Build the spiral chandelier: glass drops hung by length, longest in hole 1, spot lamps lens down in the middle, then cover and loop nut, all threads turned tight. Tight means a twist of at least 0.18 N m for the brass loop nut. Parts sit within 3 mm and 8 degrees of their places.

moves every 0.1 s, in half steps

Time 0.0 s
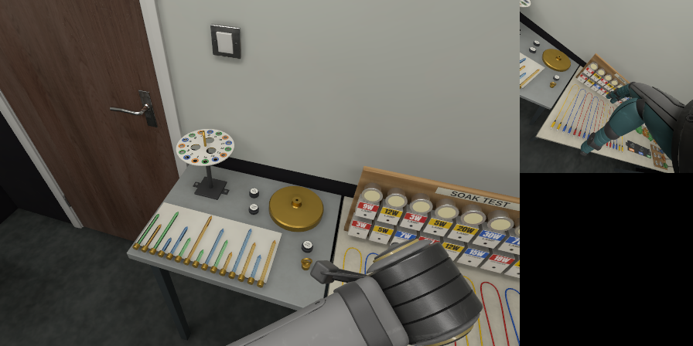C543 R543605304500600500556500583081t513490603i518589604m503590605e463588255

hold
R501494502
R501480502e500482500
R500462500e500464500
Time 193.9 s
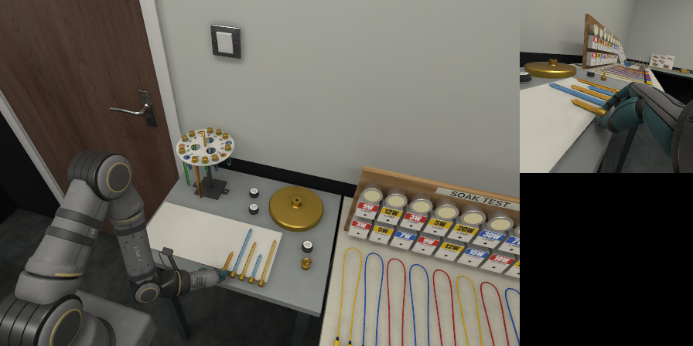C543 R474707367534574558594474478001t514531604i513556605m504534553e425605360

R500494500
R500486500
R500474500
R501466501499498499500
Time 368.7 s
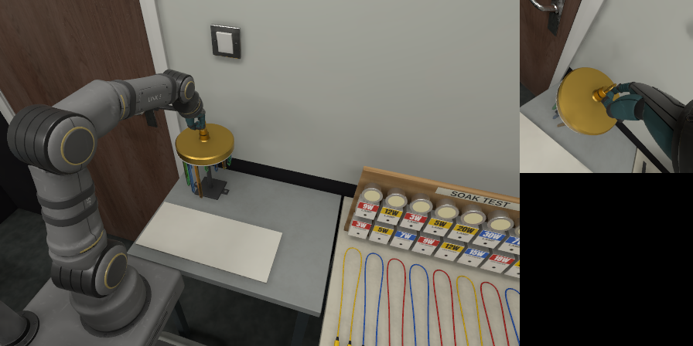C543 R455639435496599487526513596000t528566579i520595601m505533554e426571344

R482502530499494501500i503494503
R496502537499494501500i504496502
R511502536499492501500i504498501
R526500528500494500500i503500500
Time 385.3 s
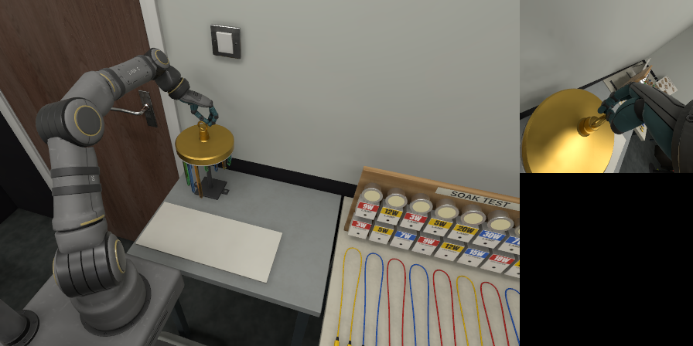C543 R459639452501600501600499499000t508546593i519551604m509560605e413586373

R487510498497452503500t505457510m499509500
R480510502497460503500t506455509m498501500
R479510503499470501500t508450507m499497500
R476508503498482504500t509449506m499496500
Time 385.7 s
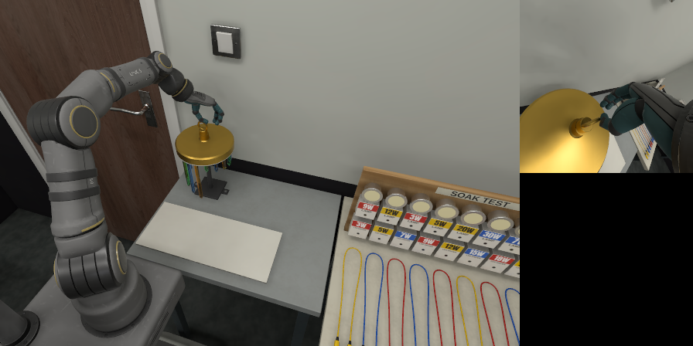C543 R460637450501600500597499523021t509531600i520562606m507567606e415581366

R477504508t513454501
R499484501t499503500m499498500
R504474499t494520501
R503472497t493523501
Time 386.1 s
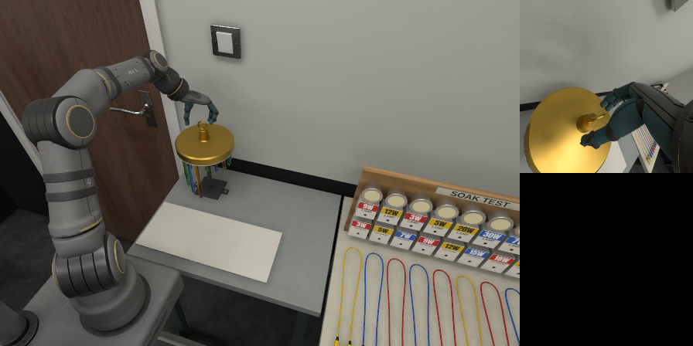C543 R457637451500600500596500527049t516502605i520562606m506564606e414580366

R503470497m500499500
R503472497
R503478497t500503500m499499500
R503486497
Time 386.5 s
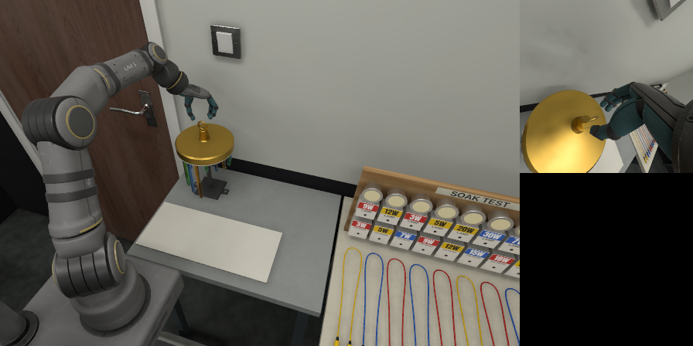C543 R457632451500600500596500527036t512514604i520562606m506564606e415580365

hold
Rt500501500
R501498499
hold
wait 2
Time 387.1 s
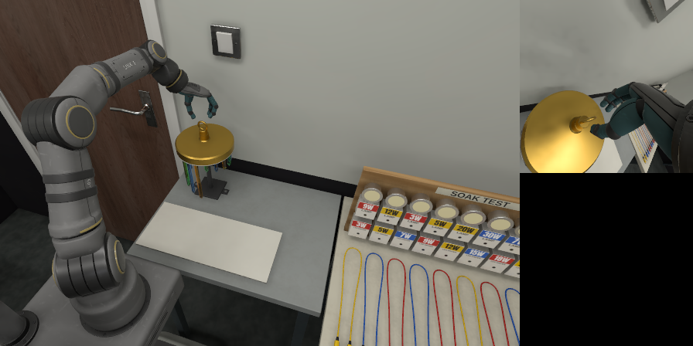C543 R457631450500600500596500527034t513516605i520562606m505563606e415579364

R501504501500478500500t500504500i500495500m500495500
R501510501500454500500t500505500i500494500m500494500
R501514501500434500500t500505500
R501516501500424500500t500505499i500497499m500497499
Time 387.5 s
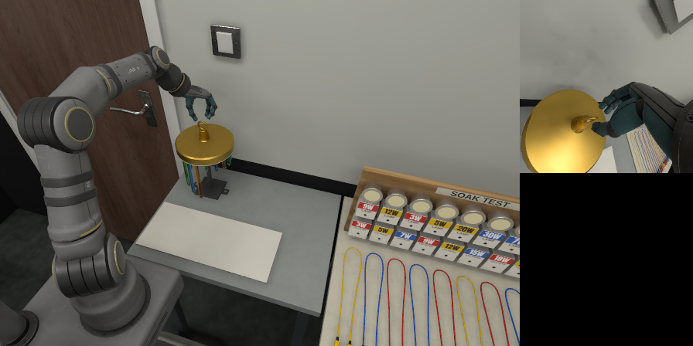C543 R457633451500600499585500553024t513520605i520557606m505558606e417577360

R501516501500420500500t501515496i499492498m500492497
R501518501503420500500t500501500i500501500m500499500
R501518501501422501500i500502501
R501520501500428500500
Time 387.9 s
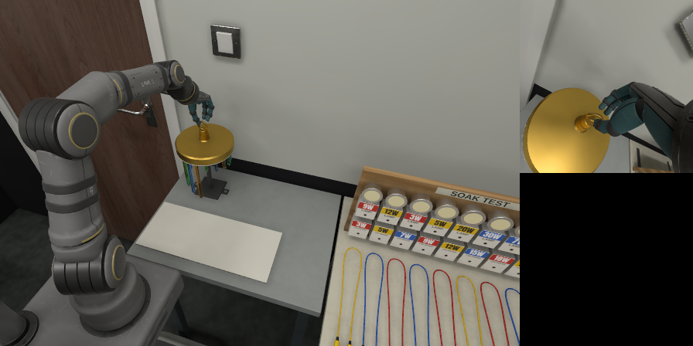C543 R457636451500600500550500587019t513524604i520556605m505555605e422574354

R501520501500450500500i500501500
R501520501500474500500m500501500
R501516501
R500512500500498500500
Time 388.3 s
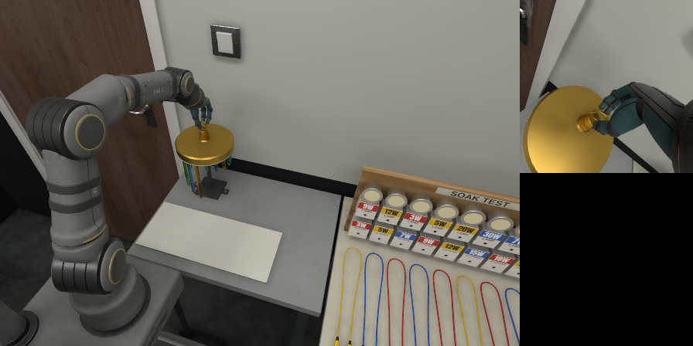C543 R457639451500600500535500594021t513522604i520556605m505556605e425574354

R501506499
hold
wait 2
R501500501t500505500i500495500m500495500
hold
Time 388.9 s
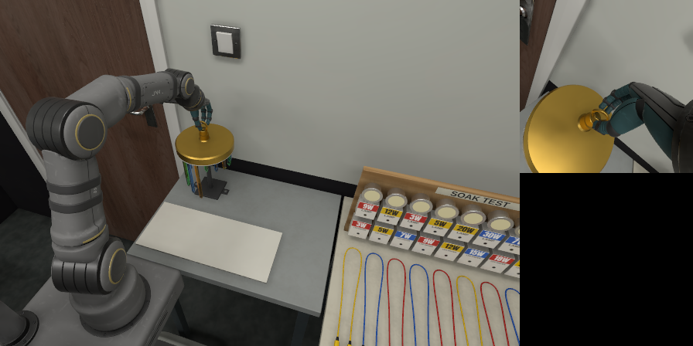C543 R457640451500600500535500594020t513523604i520555605m505556605e425574354

Rt500505500i500495500m500495500
Rt500504500i500495500m500495500
Rt500504500i500495500m500495500
Rt500504500i500495500m500495500
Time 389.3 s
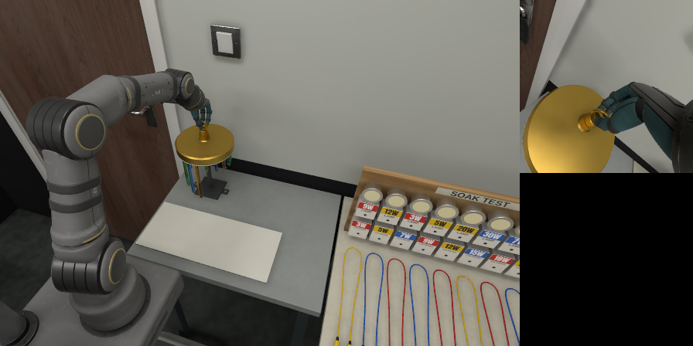C543 R457640451500600500535500594007t513529604i520549605m505549606e425574354

Rt500504500i500495500m500495500
Rt500505500i500495500m500495500
Rt500505500i500496500m500495500
Rm500498499
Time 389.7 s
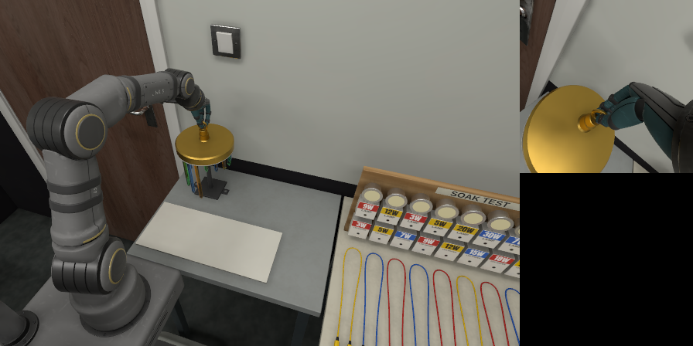C543 R457640451500600500535500594000t513534605i520544606m505545606e425574354

Rt501510496i498494497m499494496
Rt503525486i496487493m499487491
Rt505532480i495483491m498483489
Rt504524486i497487493m499486492
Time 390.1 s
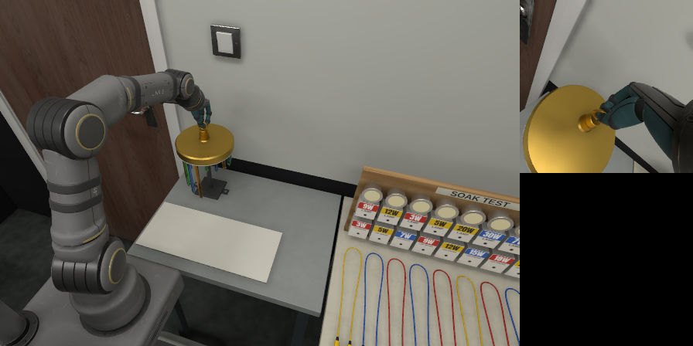C543 R457640451500600500535500594000t512537603i519542605m504543605e425574354

hold
Rt504523487
Rt504524487
hold
R501494499i497487494
hold
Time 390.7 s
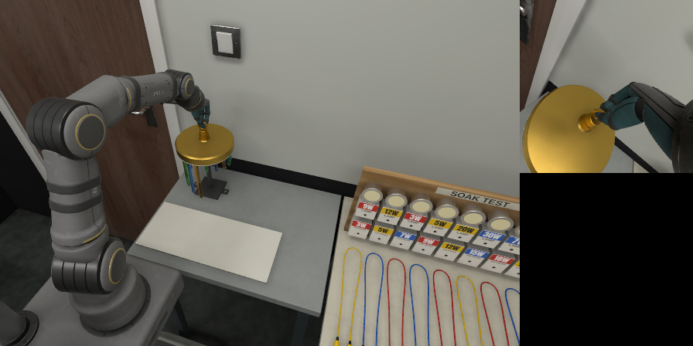C543 R457640451500600500535500594000t512537603i519542605m506542605e425574354

hold
R501494499t504528484i495485492m497485491
Rt505531480i494483491m497484489
Rt506534477i494482490m497482488
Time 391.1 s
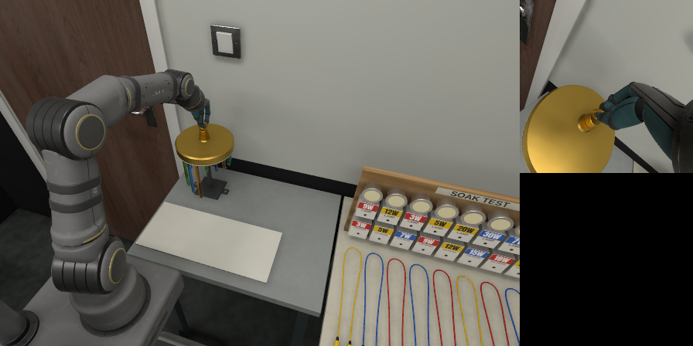C543 R457640451500600500535499594000t513537603i520541605m506543605e425574354

R501494499499504501500m497481487
R501494499499524501500i495481489
R501494499499546501500
R501494499499560501500
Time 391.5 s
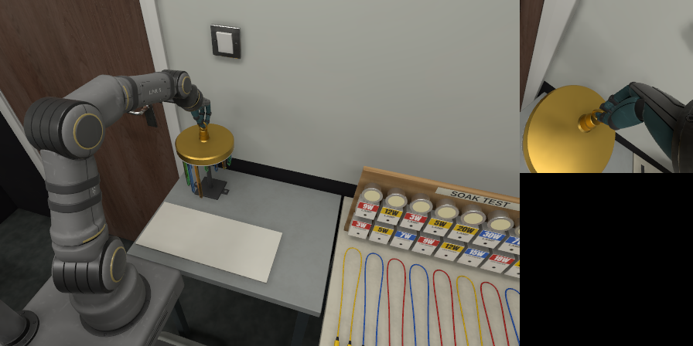C543 R457640451500600501546500589000t512537603i519541605m506543605e424574354

R501494499499562501500
R501494499500544500500
R501494499499524499500
R501494499499508501500
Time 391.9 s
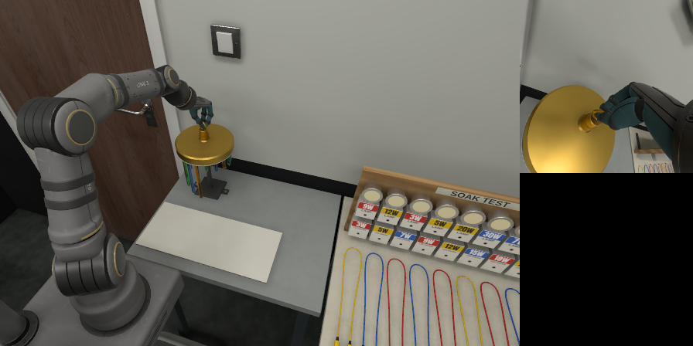C543 R457640451501600501569499573000t512537603i519541605m506543605e420575357

hold
Rt507533478
R501494499499502501500
R501494499499514501500
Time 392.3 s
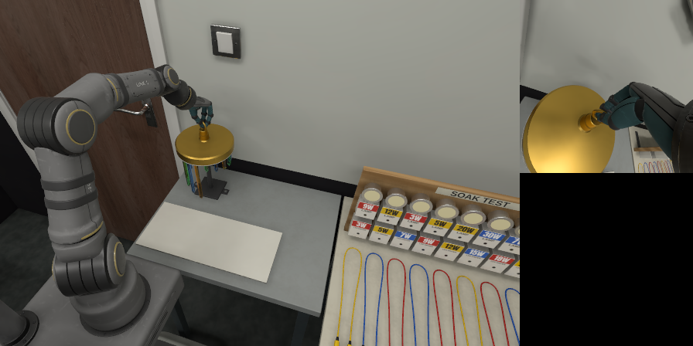C543 R457640451501600501570499571000t512537603i519541605m506543605e420575357

R501494499499528501500
R501494499499538501500
R501494499499542501500
R501494499499542501500
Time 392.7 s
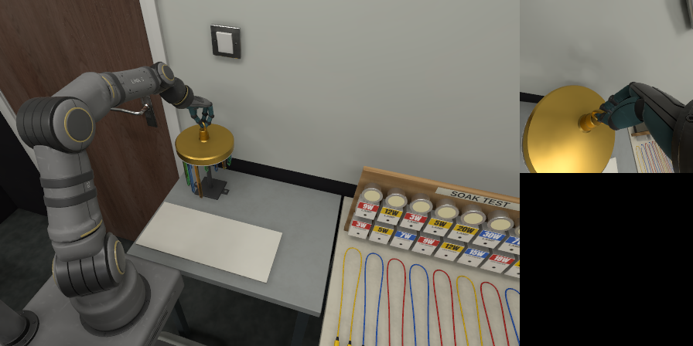C543 R457640451501600501583499556000t512537603i519540604m506543605e417577360

R501494499499544501500t507533478i495483490m497480486
R501494499499550501500
R501494499500558503500m497478484
R501494499500562503500
